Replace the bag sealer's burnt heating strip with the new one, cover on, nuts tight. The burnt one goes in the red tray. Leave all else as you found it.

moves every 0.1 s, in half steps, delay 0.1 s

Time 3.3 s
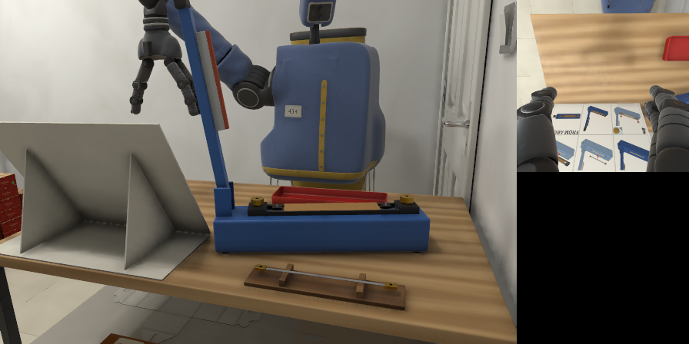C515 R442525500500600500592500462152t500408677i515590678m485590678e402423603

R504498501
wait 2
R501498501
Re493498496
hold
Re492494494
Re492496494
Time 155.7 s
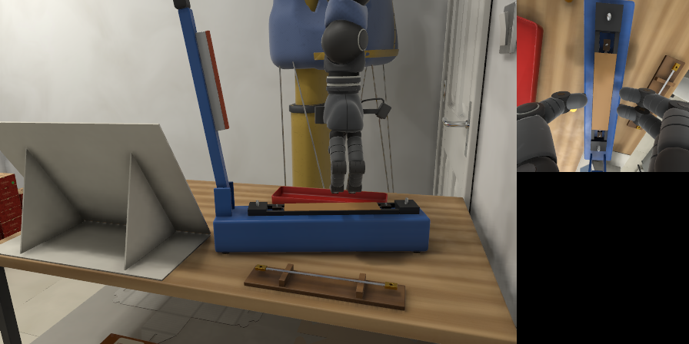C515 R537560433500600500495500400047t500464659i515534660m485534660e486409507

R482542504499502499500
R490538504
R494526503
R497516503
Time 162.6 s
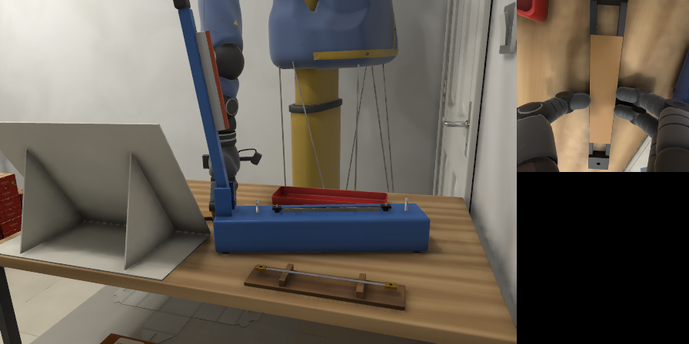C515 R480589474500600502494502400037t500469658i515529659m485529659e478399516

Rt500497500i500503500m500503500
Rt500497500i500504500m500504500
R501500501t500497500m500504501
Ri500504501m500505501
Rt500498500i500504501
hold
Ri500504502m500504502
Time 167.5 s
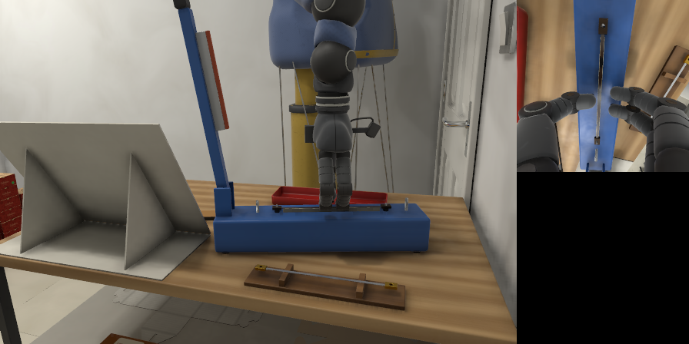C515 R533568432500600500494500400020t500478658i515520660m485520660e488413506

hold
hold
hold
Rt500505500i500496500m500496500
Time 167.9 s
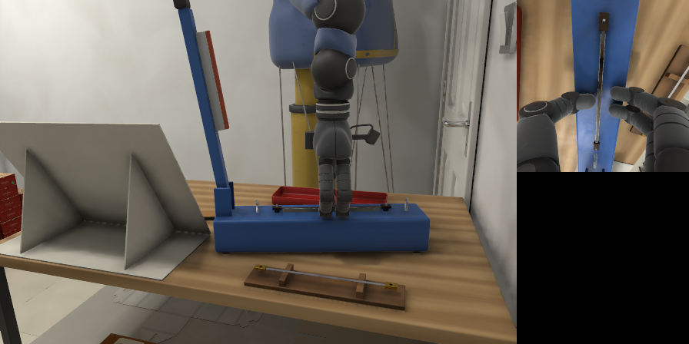C515 R533571432500600500495500400020t500478658i515520660m485520660e489414505

Rt500506500i500495500m500495500
R500498503i500495500
Rt500504500i500495500m500495500
Rt500498500i500495500m500495500
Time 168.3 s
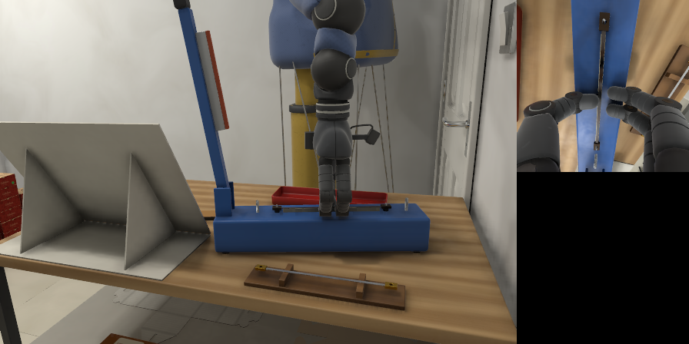C515 R533571432500600500495500400010t500483658i515515660m485516660e489414505

Ri500495500m500495500
Ri500495500m500495500
Ri500495500m500495500
Rt500502500i500499500m500499500
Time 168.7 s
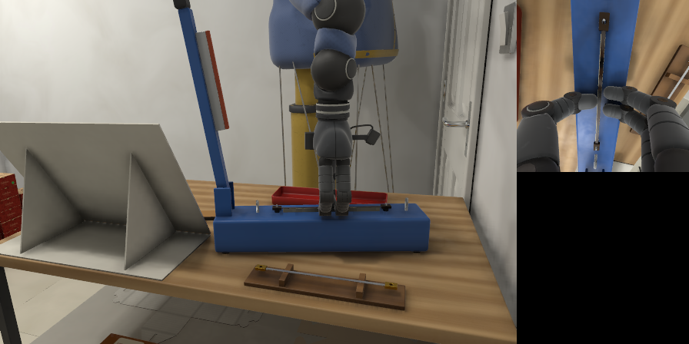C515 R533571432500600500495500400007t500481659i515510660m485510660e489414505

Rt500505499i500499499m500499499
Rt500506500i500498500m500498500
R500494503t500502500i500499500m500499500
Rt500502498i500498499m500498499
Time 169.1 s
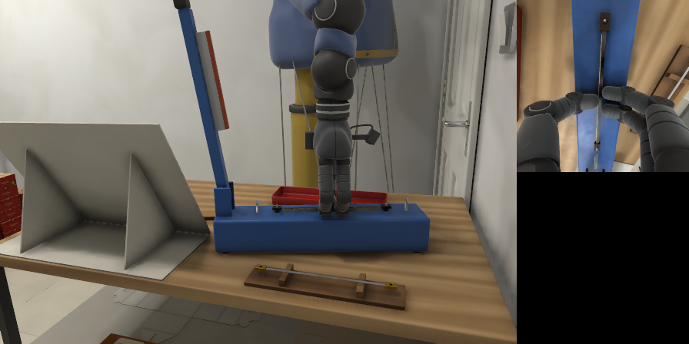C515 R533571432500600500495500400002t500484659i515508660m485508660e489414505

R500494500t500502498
R499494501t500504498i500497499m500497499
R499492501
Ri500497500
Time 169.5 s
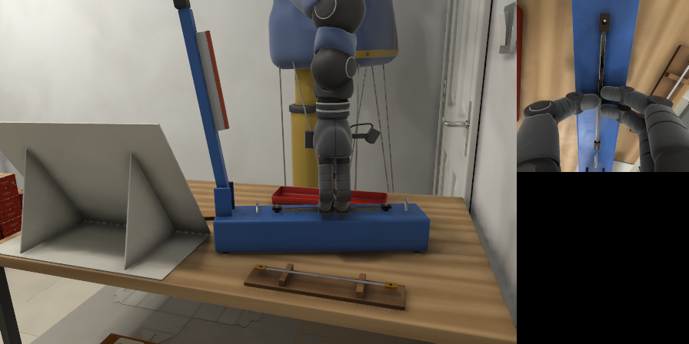C515 R533570432500600500495500400000t500484658i515506659m485506659e489414505

R500492503t500505498i500497499m500498500
R500492503t500506497i500496498m500497499
R500492503
Ri500495497m500496498
R499490501t500506497
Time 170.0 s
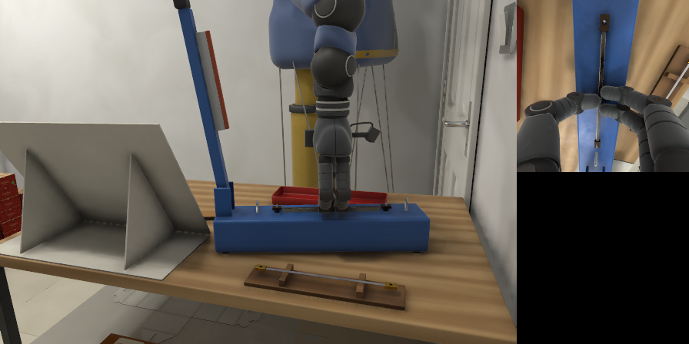C515 R533570432500600500494500400000t500484659i515506660m485506660e488413506

hold
R500490503
Rt500507497i500498500
Rt500503499i500499501m500499501
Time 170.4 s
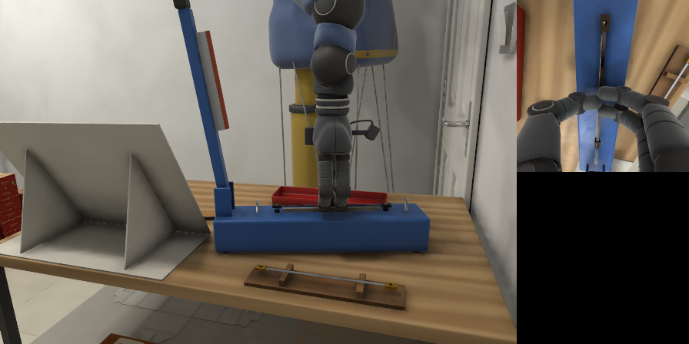C515 R533569432500600500494500400000t500487658i515502658m485502658e488413506

R500494500i500503501m500502501
Ri500502500
R500494503t500504498m500501500
R500494503t500505497m500500499
Ri500499500m500499499
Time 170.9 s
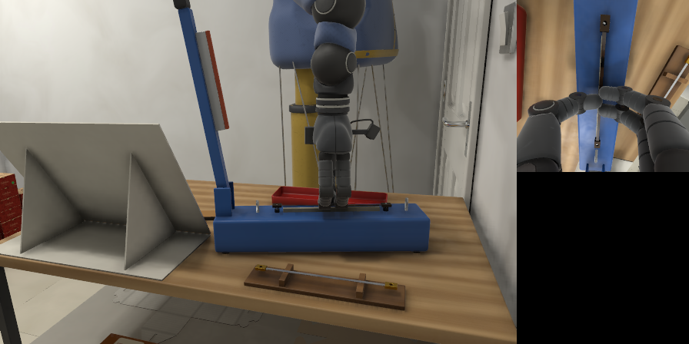C515 R533568432500600500495500400000t500488659i515503658m485504659e488412506

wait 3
R499486501
R499476501
R500462506500498500500
R503456514500490500500t500501499i500498500m500498500
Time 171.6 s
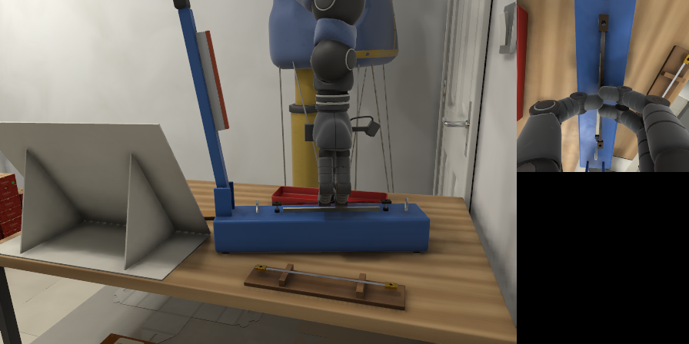C515 R533566432500600500495500400000t500489658i515503659m485503658e488411506

R505458531500470500500
R508466548501452499500
R508474554501442499500
R507482555500440500500e491480511
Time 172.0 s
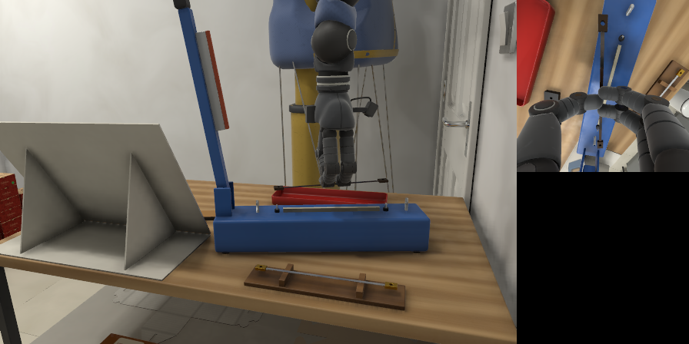C515 R535558438500600500515500401000t500489658i515502659m485503659e485403510

R507488552500440500500m500499500
R508490548503438500500
R507492547501438501500
R507494547500440500500
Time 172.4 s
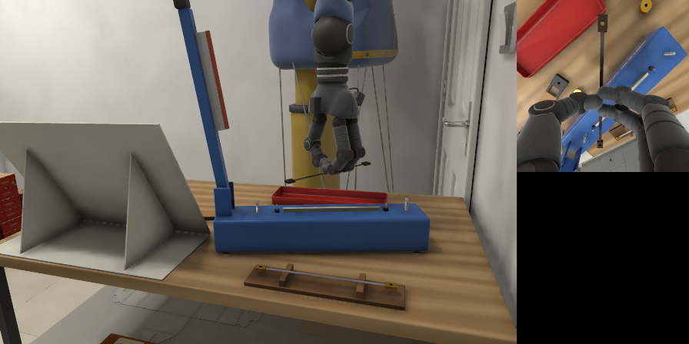C515 R536556448500600500558500419000t500489658i515502659m485502659e483396513

R507496547501440499500
R508498545501438499500
R505498542501438501500
R507498541501440501500
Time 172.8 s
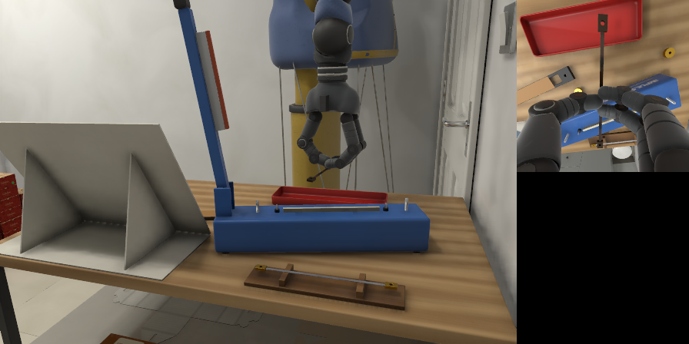C515 R538556458500600500589500454000t500488658i515502659m485502659e483391514

R507502541501440499500
R507502541501440499500
R505504542500440500500
R504504541500440500500
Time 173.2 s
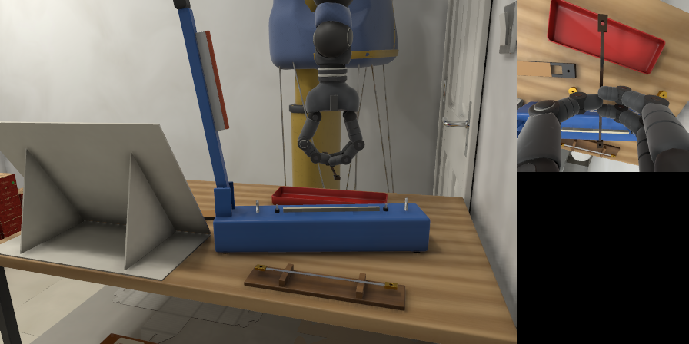C515 R539557466500600500600500498000t500488658i515502659m485502659e484387514

R504506541500440500500
R507508541500438500500
R507512541500438500500e503508494
R505514542500440500500
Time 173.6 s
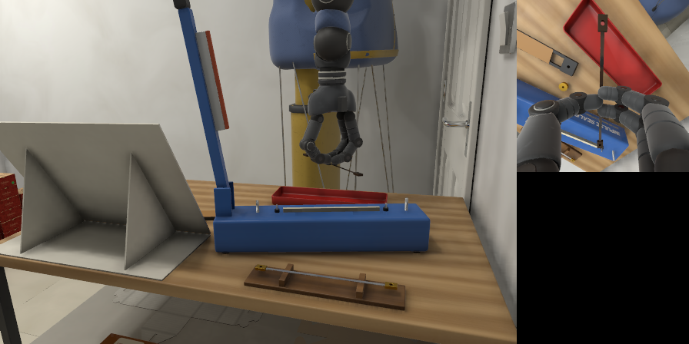C515 R540559475500600500590500543000t500488658i515502659m485502659e486385514

R505516542500440500500
R505520545500440500500
R504528544500440500500
R505534542500444500500
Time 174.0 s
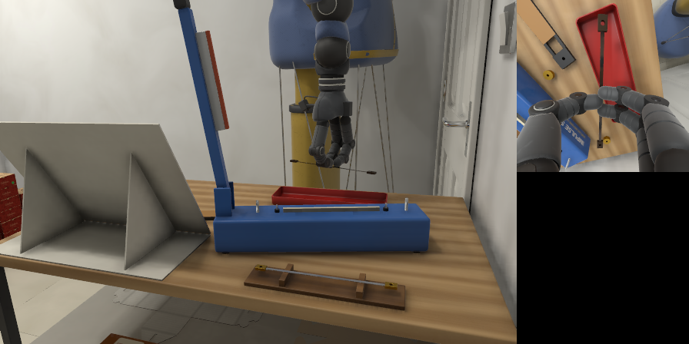C515 R542563484500600500561500579000t500488658i515502659m485502659e487386513

R503532531500460500500
R501528518500476500500
R501516510
hold
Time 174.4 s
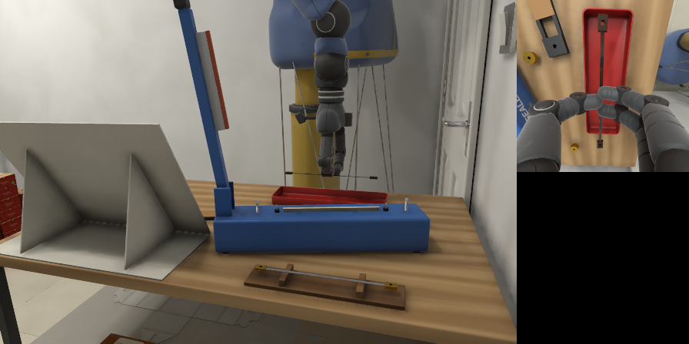C515 R542570490500600500533500594000t500488658i515502659m485502659e488390510

hold
hold
hold
hold
hold
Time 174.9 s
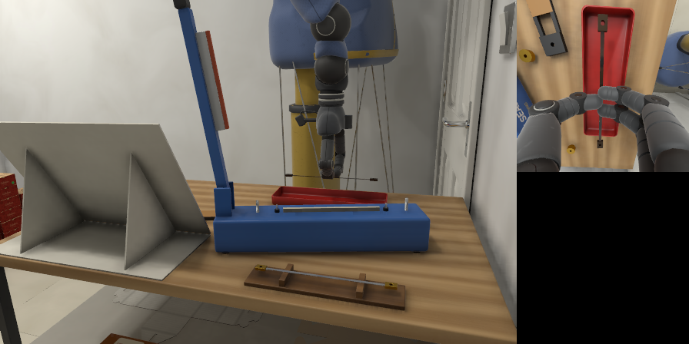C515 R543571490500600500533500594000t500488658i515502659m485502659e488391510

hold
R499506504
R497518508
R497532508500502500500
R499540507499504501500
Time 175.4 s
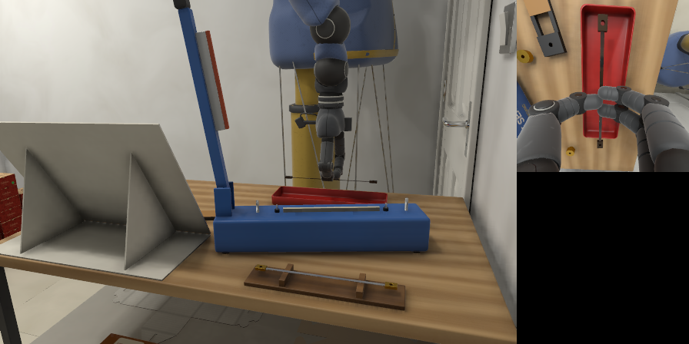C515 R542573491500600500533500594000t500488658i515502659m485502659e488393509

R499536504499504501500
R499528504
R499518504
R500512503
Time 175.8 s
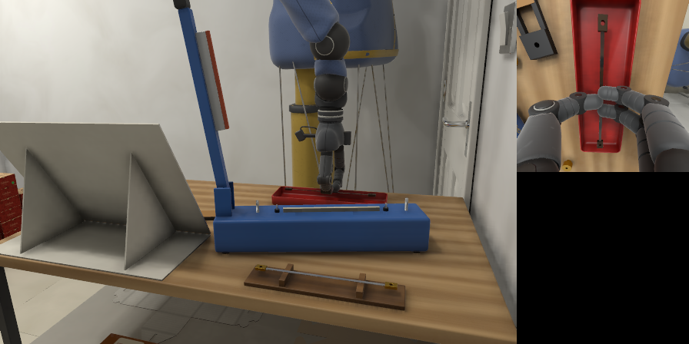C515 R542582491500600500535500594000t500488658i515502659m485502659e489400507

R500506503t500500499i500503500m500503500
Rt500496500i500510501m500510501
R500496503t500493500i500514501m500514501
Rt500493500i500513501m500512501
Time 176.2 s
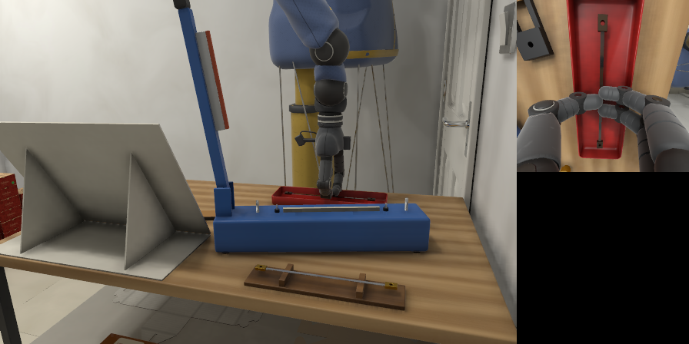C515 R542584491499600500535501594000t500488658i515505659m485505659e489402506

Rt500494501
hold
hold
Rt500496500i500503500m500504500
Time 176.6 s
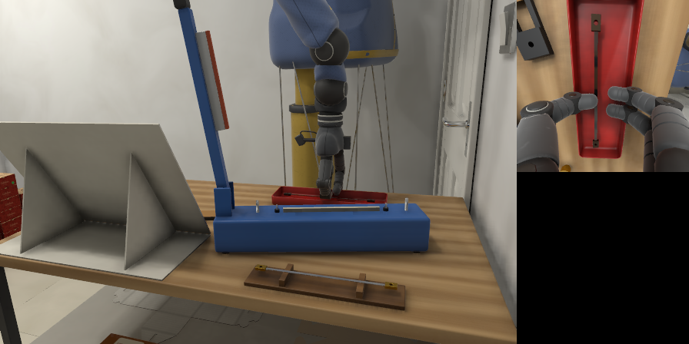C515 R542584491499600500535501594014t500480659i515517660m485517660e489402507

R500494503t500492500i500506500m500507500
R501490504t500494499i500504500m500504500
R501486507t500489500i500509500m500509500
R501488507t500495499i500504500m500503500
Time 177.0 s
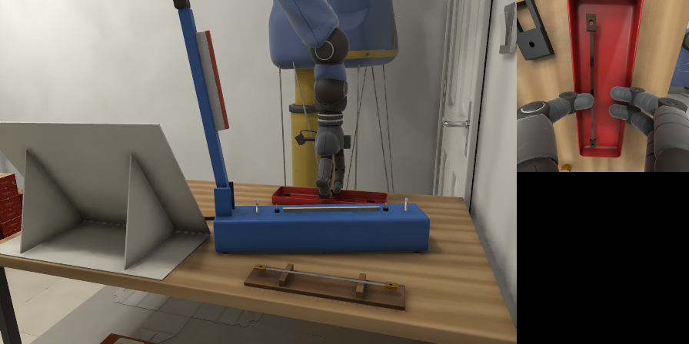C515 R542583491500600500535501594026t500473659i515522660m485522660e489401507

R500490506t500489499i500509500m500509500
R500492503t500492500i500509500m500509500
R500492503t500494502
R500492503t500499502i500506503m500507503
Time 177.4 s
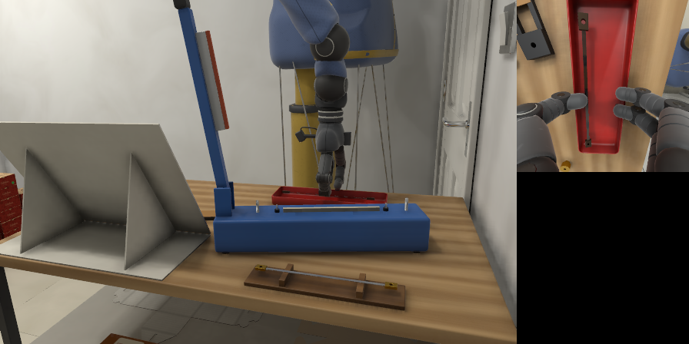C515 R542581492500600500535501594044t500463658i515530660m485530660e489400507

R500492503t500501503
R500492503t500500503i500504505m500504505
R499492501t500499503
R499492501t500498504i500503505m500503505
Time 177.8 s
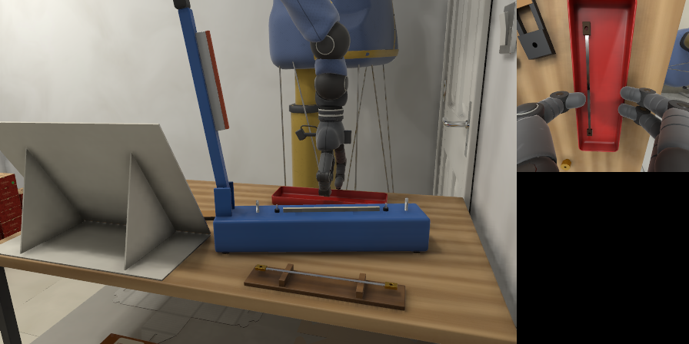C515 R542580492500600500535501594053t500462661i515537663m485537663e489399507

R500492503t500498504i500503504m500502504
R500490503t500498503
R500488503
R500486503i500500501m500500501
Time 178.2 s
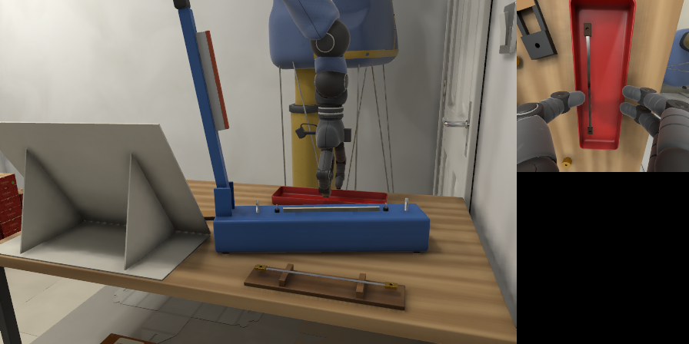C515 R542579492499600500535501594059t500459666i515541668m485540668e489398508

R500484503
R500482503t500499501
R500484503
R500486503
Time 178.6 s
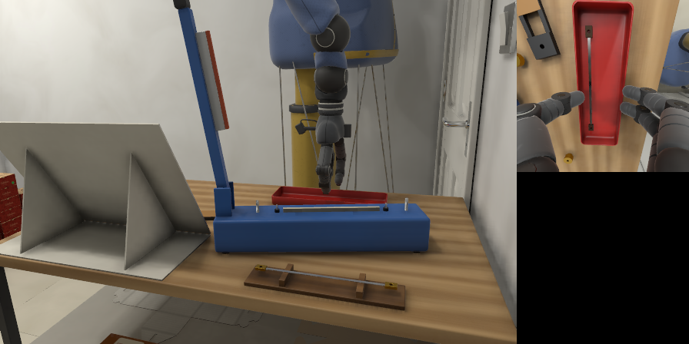C515 R542576492499600500535501594060t500458667i515541669m485541669e489395508

R500490503
hold
hold
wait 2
R500482500500502500500t500506495i500491491m500492491
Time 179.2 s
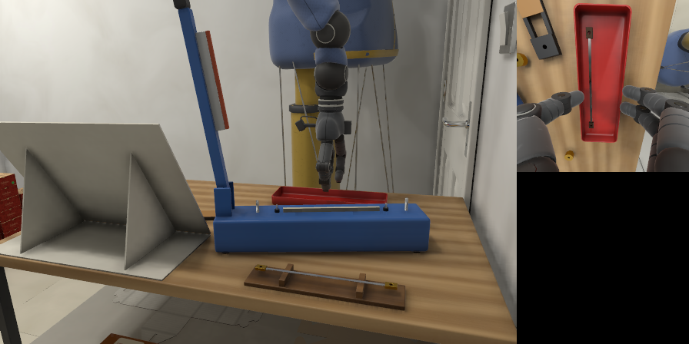C515 R542575492499600500535501594061t500458668i515541669m485541669e489394509

R499466493500506500500t500512491i500488491m500488491
R499452467500518500500i500489492m500489492
R499446439500534500500i500491497m500491497
R495448409500556500500t500503498
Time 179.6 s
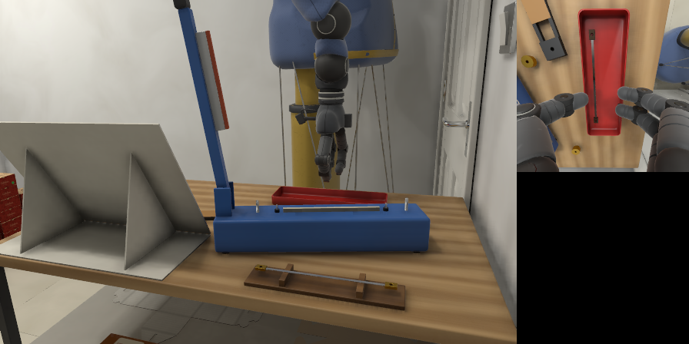C515 R542569489500600499541501591040t500468660i515530661m485530661e488389510

R495458390499572499500t500502500i500495500m500495500
R495468384499582499500t500503500i500495500m500495500
R497474388500588500500t500504500i500496500e492548491
R496480397500590500500t500502500i500501500m500501500
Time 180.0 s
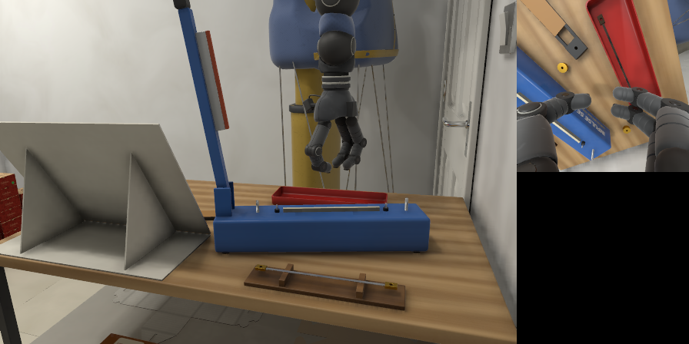C515 R541560466500600500580500559030t500471658i515524660m485523660e487389512

R498482404497590500500t500503499i500500499m500500499
R498486412499588501500t500503500i500499500m500499500
R498490418499588501500t500501500i500499500m500499500
R498494421497590500500t500502500i500497500m500497500
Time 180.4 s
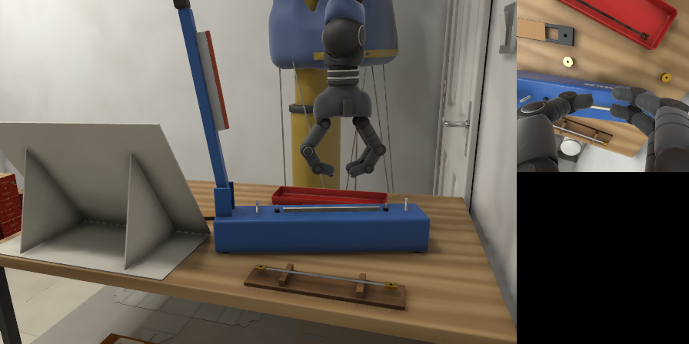C515 R541557444500600500600500496025t500475658i515522659m485522659e487400509

R496498422497590500500t500503500i500499500m500499500
R496500425499588501500t500501500
R496502425499588501500t500502500
R496506422497588500500i500499500m500499500
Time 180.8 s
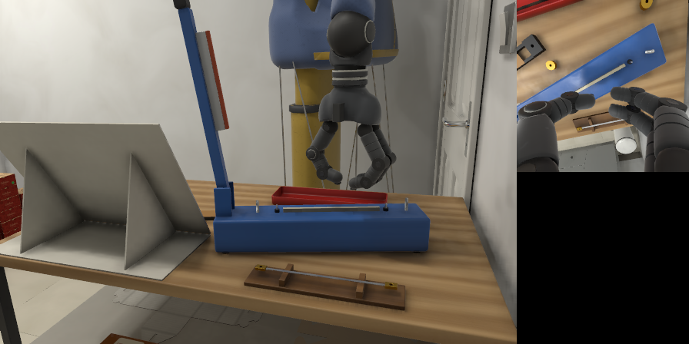C515 R540557426500600501575500434021t500477658i515521660m485520660e490412505

R495510421497590500500t500499500i500501500m500501500
R495518415497590503500t500501500i500500501m500500501
R495526412497586503500
R493536419499574501500t500501500
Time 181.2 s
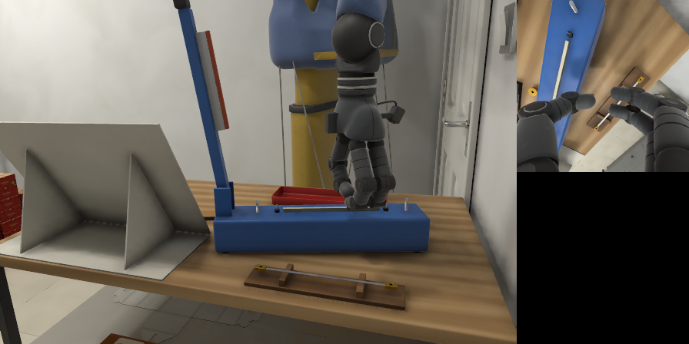C515 R539560407501600500516500401021t500477658i515521660m485521660e498429499

R493542431499560501500
R497540455497540503500
R499532479496520504500
R497516497
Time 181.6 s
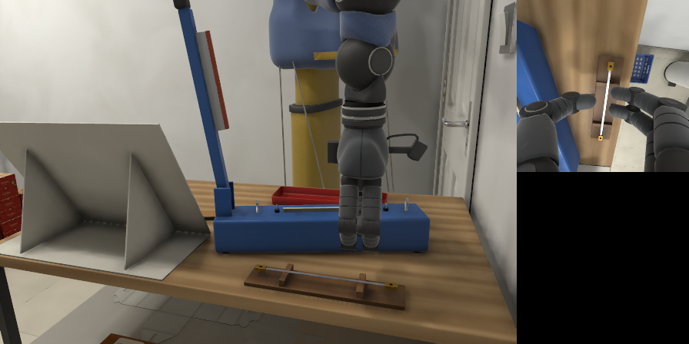C515 R538569391501600501470502405020t500478658i515521660m485521660e515449493

hold
hold
hold
R500498503
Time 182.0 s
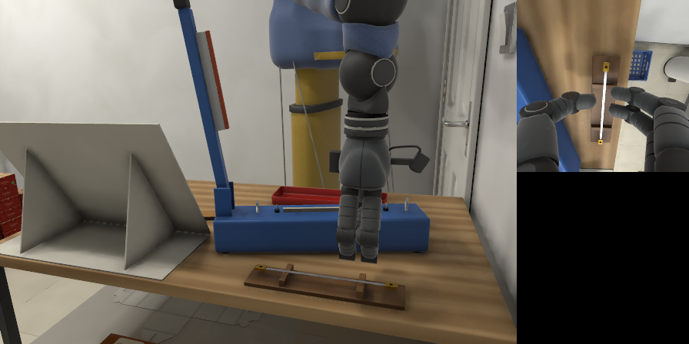C515 R538571390500600500468500405020t500478658i515521660m485521660e516451493

hold
hold
hold
hold
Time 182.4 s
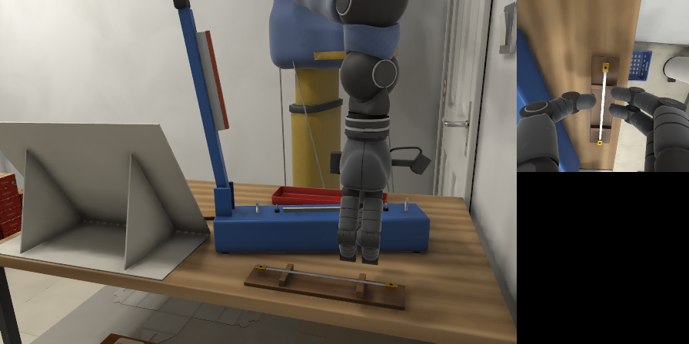C515 R538572390499600500468500405020t500478658i515521660m485521660e517451493

hold
R487498507
R473504510
R457510517
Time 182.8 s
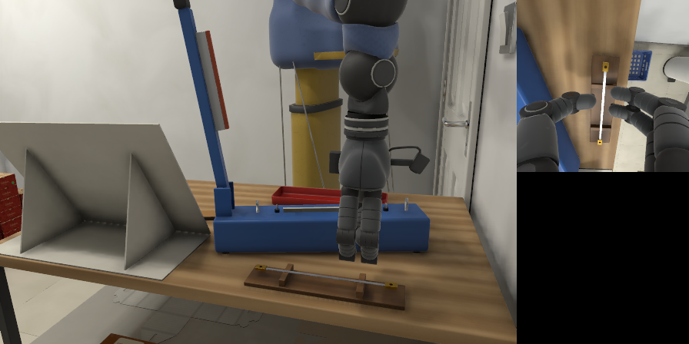C515 R537572390499600500468499405020t500478658i515521660m485521660e516451493

R449516519
R449524519500502497500
R456532515
R472534511
